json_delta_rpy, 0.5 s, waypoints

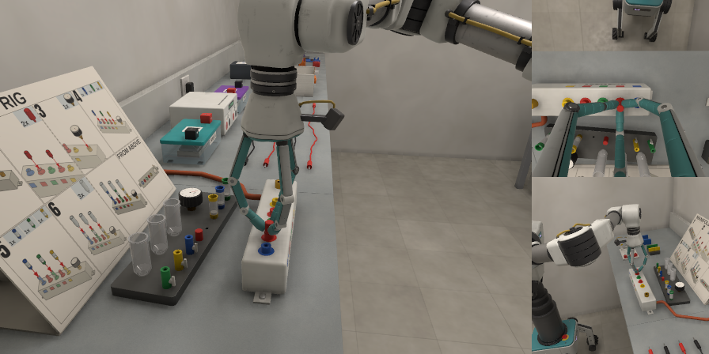R 579 -110 78, 1 0 -100, 44 90 1, 6, tips 0 -10 198, 9 4 198, -9 4 198. Camera 486 400 393, 17 -89 -41, -98 -19 1

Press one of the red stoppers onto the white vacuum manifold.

{"arm": {"position": {"x": -1.8, "y": -0.5, "z": -7.8}, "rotation": {"roll": -0.2, "pitch": 0.8, "yaw": 0.0}, "grip": 0.12, "thumb": {"thumb_x": 0.0, "thumb_y": 19.4, "thumb_z": -7.1}, "index": {"index_x": -26.5, "index_y": -13.1, "index_z": -11.7}, "middle": {"middle_x": 26.0, "middle_y": -13.6, "middle_z": -11.7}}}
